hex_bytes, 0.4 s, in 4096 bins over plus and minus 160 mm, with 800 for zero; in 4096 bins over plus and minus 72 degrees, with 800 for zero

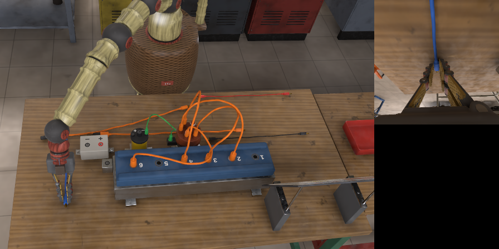R -299 1416 741, 6 92 -39, 99 0 15, 15. Base. Camera 2262, 9 78 62, 99 -11 0

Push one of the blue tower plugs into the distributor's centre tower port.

75980C69980D8177DDFFB800800800
